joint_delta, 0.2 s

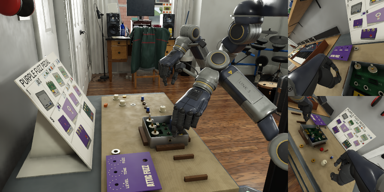R joints 67 38 -56 128 50 -101 1, 398 -216 133, 2 1 -100, 91 42 3, 11, tips 15 28 124, 15 66 126, 6 44 74, -10 41 66, -21 39 60. L joints 15 31 -58 111 -21 -115 76, 468 124 84, 21 0 -98, -71 -69 -15, 7, tips 15 -31 125, 16 -60 126, 7 -45 63, -10 -43 56, -22 -42 51. Torso joints 486. Base. Camera 669 680 405, -17 -93 -34, -99 17 1

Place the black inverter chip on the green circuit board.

R500500500500501500500501t500500500i501500499m500500500r500499499l500500500 L328457687455381501475493t501487497i502511497m500500501r500500500l501501500 B500500500
